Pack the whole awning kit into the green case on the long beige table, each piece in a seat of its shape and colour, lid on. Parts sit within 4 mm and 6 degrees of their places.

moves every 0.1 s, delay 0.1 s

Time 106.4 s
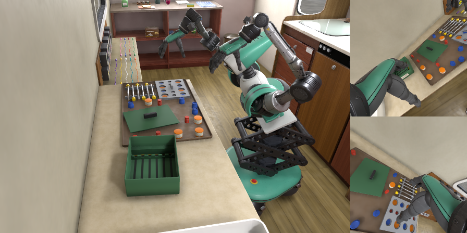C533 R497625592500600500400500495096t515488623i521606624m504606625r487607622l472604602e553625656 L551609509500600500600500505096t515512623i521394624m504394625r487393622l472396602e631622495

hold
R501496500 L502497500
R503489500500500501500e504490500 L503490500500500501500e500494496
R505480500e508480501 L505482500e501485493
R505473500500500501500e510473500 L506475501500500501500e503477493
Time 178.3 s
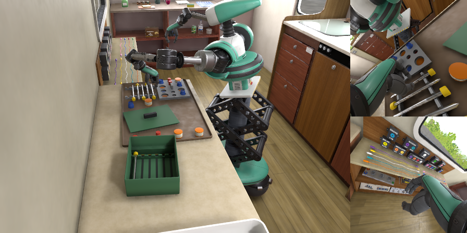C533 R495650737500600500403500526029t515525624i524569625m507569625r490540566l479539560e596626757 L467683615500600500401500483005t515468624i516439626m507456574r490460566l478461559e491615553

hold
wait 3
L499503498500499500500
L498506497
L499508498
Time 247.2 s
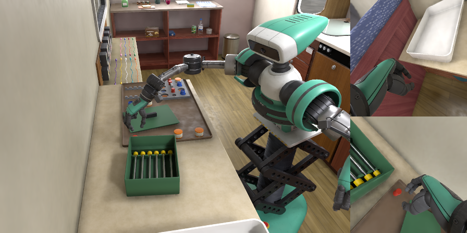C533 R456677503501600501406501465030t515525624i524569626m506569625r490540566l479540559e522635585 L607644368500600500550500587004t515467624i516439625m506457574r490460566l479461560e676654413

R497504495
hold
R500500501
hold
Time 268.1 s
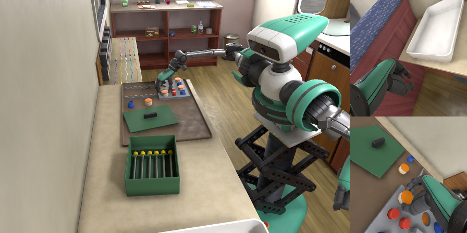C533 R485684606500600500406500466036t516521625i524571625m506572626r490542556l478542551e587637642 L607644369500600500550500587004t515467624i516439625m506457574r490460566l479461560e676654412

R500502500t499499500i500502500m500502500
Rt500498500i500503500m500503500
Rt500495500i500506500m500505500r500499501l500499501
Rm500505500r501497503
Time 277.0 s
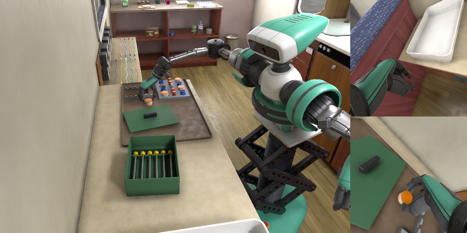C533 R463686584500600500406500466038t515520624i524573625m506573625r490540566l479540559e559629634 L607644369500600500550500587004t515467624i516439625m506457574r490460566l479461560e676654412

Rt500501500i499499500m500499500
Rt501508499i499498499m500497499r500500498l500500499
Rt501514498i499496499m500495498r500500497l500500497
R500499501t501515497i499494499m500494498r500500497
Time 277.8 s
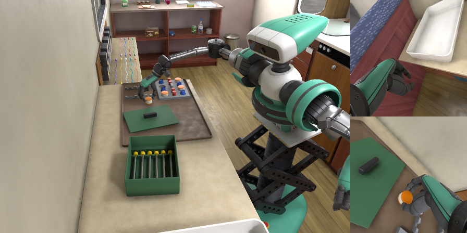C533 R463682585500600500406500467034t515522624i523571625m506571625r490540562l479540555e560629634 L607644369500600500550500587004t515467624i516439625m506457574r490460566l479461560e676654412

R514471537
R517484546t501512497i500494498r500501497l500500498
R518493550t501513497e528513509
R518498551i499494499l500501498e527515507 Le501499500
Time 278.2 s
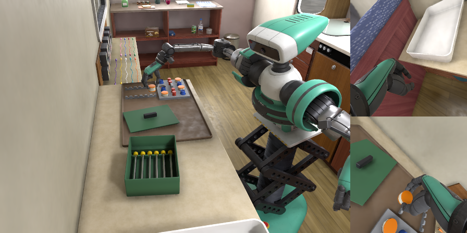C533 R469670600500600500406500466034t515522624i524571625m506571625r490540559l479541553e569631639 L607644369500600500550500587004t515467624i516439625m506457574r490460566l479461560e676654412

R518501551m500493498r499501499
R518502550
R518514547
R514522540t500512498r500501499
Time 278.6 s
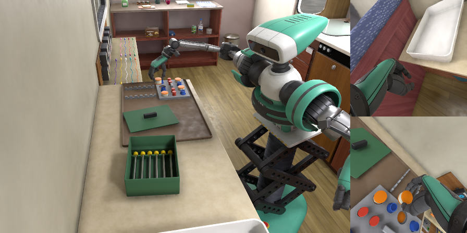C533 R477670622500600500406500466034t515522624i524571625m506571625r490542557l478542551e581636641 L607644369500600500550500587004t515467624i516439625m506457574r490460566l479461560e676654412

R508525525
R504522511e506505500
R501512503e502506499
Re501502500
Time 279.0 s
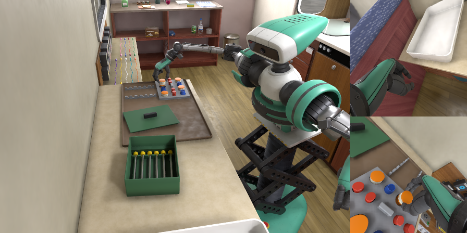C533 R481680634500600500406500466034t514522624i523570625m506571625r490542556l478542551e586638642 L607644369500600500550500587004t515467624i516439625m506457574r490460566l479461560e676654412

R500499500
hold
hold
R500501499
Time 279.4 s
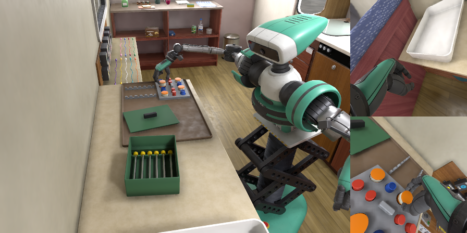C533 R481681634500600500406500466034t514521624i523570625m506571625r490542556l478542551e586639642 L607644369500600500550500587004t515467624i516439625m506457574r490460566l479461560e676654412

R500504498
R500506499
R500506500t501510498i500496499m500495499
R500506500t500503500i500499500m500498500
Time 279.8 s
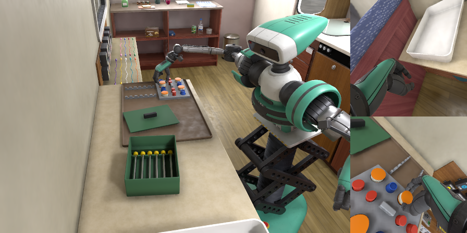C533 R481682634500600500406500466034t514521624i523570625m506571625r490542556l478542551e586639642 L607644369500600500550500587004t515467624i516439625m506457574r490460566l479461560e676654412

R500506500t500499500i500501500m500501500
R500504500t500499500i500501500m500501500
R500502500t500498500i500502500m500502500
Rt500498500i500503500m500502500
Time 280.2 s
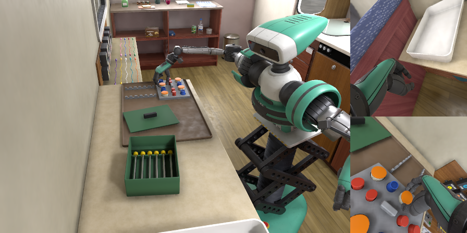C533 R481685634500600500406500466037t514520624i524572625m506572625r490542556l478542551e586639642 L607644369500600500550500587004t515467624i516439625m506457574r490460566l479461560e676654412

Rt500495500i500506500m500505500r500499501l500499501
Rm500505500r500497503l501498503
Rr500499506l501498505
R500499500t501499500r500499505l500499503
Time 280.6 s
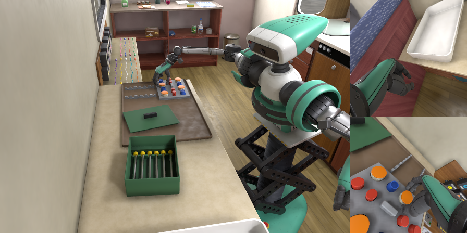C533 R481685634500600500406500466047t514516624i524577625m506577625r490541558l478540552e586639642 L607644369500600500550500587004t515467624i516439625m506457574r490460566l479461560e676654412

R501492500i500501500l500500502
R503484499500501500500t501504500i500497500m500497500r500500505l500500504
R510476497500503500500t500510500i500492500m500491500r500500504
R519473494500506500500t500502500i500499500m500499500
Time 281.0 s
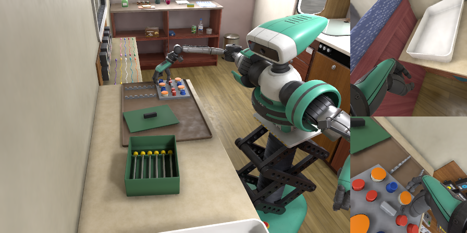C533 R481682633500600500406500467047t515515624i524578625m506578626r490540563l478539557e587639642 L607644369500600500550500587004t515467624i516439625m506457574r490460566l479461560e676654412

R529483491500509500500t500506499i499497500m500497499r500500499l501500500e530510499
R533497490500511500500t500503500i500496500m500495500r500501500l501500501
R525508492500508500500m500495500r500500501
R513512496499504499500t500503500i500495500m500495500r500500501
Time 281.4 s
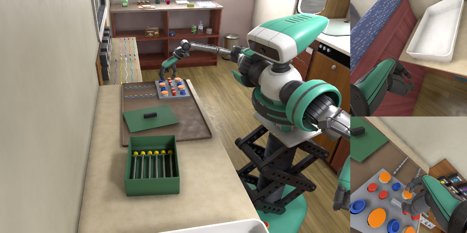C533 R492675630499600500402500479034t515523624i523572625m506572625r490540565l479539559e598642642 L607644369500600500550500587004t515467624i516439625m506457574r490460566l479461560e676654413

R504509498i500498500m500498500
Rt500508498i499496499m500496499r500500497l500500498
Rt500499500i500499500m500499500r500500499l500500499
Rt500503499i500497499m500497499r500500499
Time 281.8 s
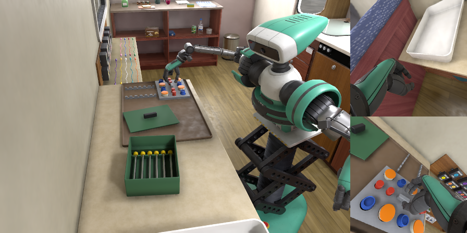C533 R496679629500600500401500483025t515527624i523567625m506567625r490540566l479539559e602642641 L607644369500600500550500587004t515467624i516439625m506457574r490460566l479461560e676654413

R500500500t500498501i500501500m500501500r500500501l500500501
R499507501t500502500i500499500m500499500
R499514501t500499501i500500501m500499501
R500515501t500503501i500497501m500496501
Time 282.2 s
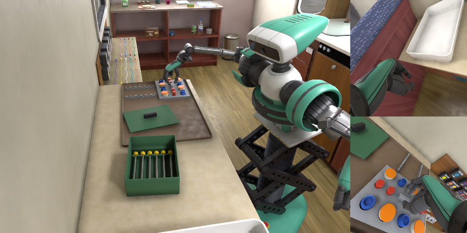C533 R496680629500600500402500483023t515528624i523566625m506566625r490540566l479539559e602642641 L607644369500600500550500587004t515467624i516439625m506457574r490460566l479461560e676654413

R501511501i500496500m500495500
R500507500t500505500i500494500m500494500
R500505500t500506500i500494500m500494500
Rt500505500i500495500m500500499
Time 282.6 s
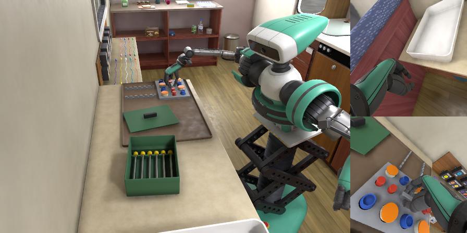C533 R496685629500600500402500483015t515531625i523562625m506561625r490540566l479539559e602642641 L607644369500600500550500587004t515467624i516439625m506457574r490460566l479461560e676654413

R500500500500501500500t499500500i500494500m500502500
R500500500t500509497i499496498m500495498r500500499l500500499e501505499
Rt502518493i498492496m499489496r500500497l500500497e499505499
Rt503525490i498489495m499487495l501500497
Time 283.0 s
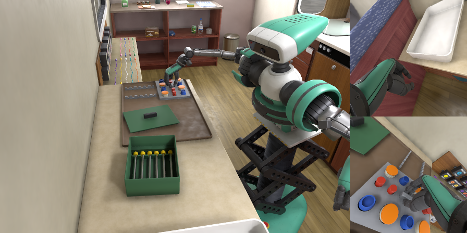C533 R496685629500600500401500483011t515533625i524558626m507559625r490540566l479539559e602643641 L607644369500600500550500587004t515467624i516439625m506457574r490460566l479461560e676654413

Rm499489495r500500497
R500498500r500500497l501501498
R500489500l501501498
R500478498r500500497l500500498
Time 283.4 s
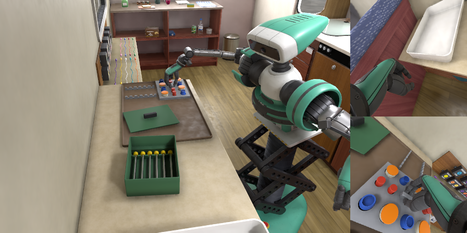C533 R496685629501600500401500483008t515535624i524558625m506558625r490540561l479540555e602644641 L607644369500600500550500587004t515467624i516439625m506457574r490460566l479461560e677654413

R499471487l500500498
R498469474501500501500r500501497l500500498
R496473461
R494479451m499488495l500501498e481495502
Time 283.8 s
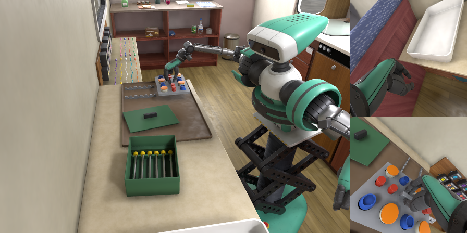C533 R495674622499600500401499484008t515535624i524558625m506558625r490541558l479540553e601642642 L607644369500600500550500587004t515467624i516439625m506457574r490460566l479461560e677653413

R493483446500501500500r499501498e477495502
R494484446500501501500e473492501
R494483446500501501500e470489500
R494484446m500488494r500502499l500501500e464488498
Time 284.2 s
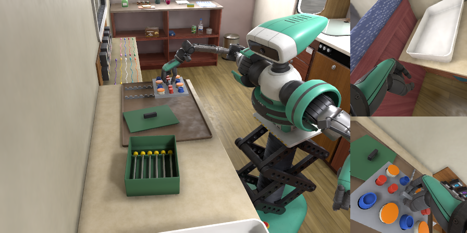C533 R492667599499600501401499485008t515535624i524558625m506558626r490542556l478541551e591638642 L607644369500600500550500587004t515467624i516439625m506457574r490460566l479461560e676654413

R494485446500501501500
R494487446
R494489445500501500500
R494490445500501501500
